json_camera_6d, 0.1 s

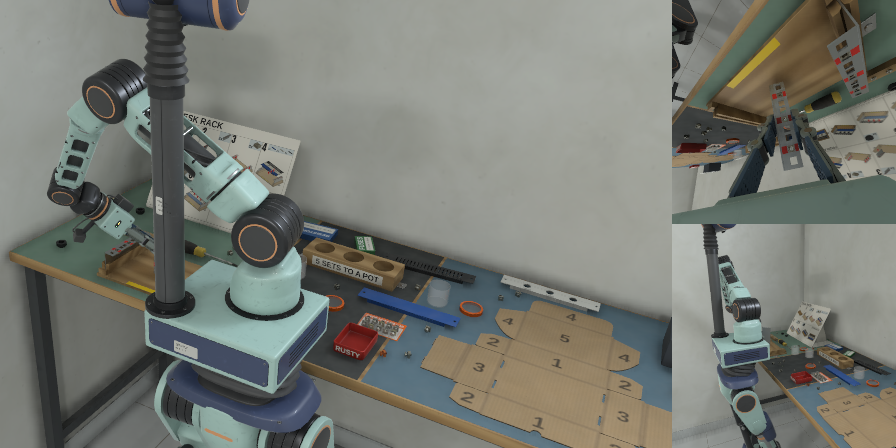R -433 56 1713, 50 49 71, -60 -40 70, 26. Base. Camera 962, 9 -89 -45
{"arm": {"position": [-0.433, 0.056, 1.713], "rotation": [-0.623, 0.776, -0.095, -0.599, -0.396, 0.696], "gripper": 0.026}, "base": [0.000, 0.000, 0.000]}

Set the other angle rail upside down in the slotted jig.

{"arm": {"position": [-0.413, 0.042, 1.706], "rotation": [-0.673, 0.671, -0.313, -0.652, -0.336, 0.680], "gripper": 0.000}, "base": [0.000, 0.000, 0.000]}
